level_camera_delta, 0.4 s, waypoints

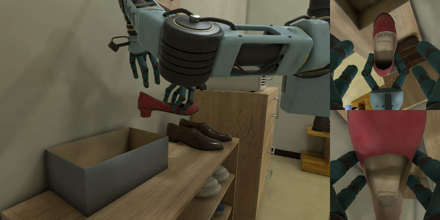R 32 106 716, -45 89 -2, 43 19 -88, 60, tips 19 -38 131, 19 38 131, -19 36 131, -19 -34 131. L -61 4 638, 13 93 35, -45 -26 86, 77, tips 19 47 131, 19 -46 131, -19 -46 131, -19 46 131. Camera 934, 0 17 99, 100 -2 0

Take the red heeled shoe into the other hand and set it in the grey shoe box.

R501500500500500500485t500514498i500478496m500479496r500521495 L506550518500501498488t500492499i500510499m500510499r500490500
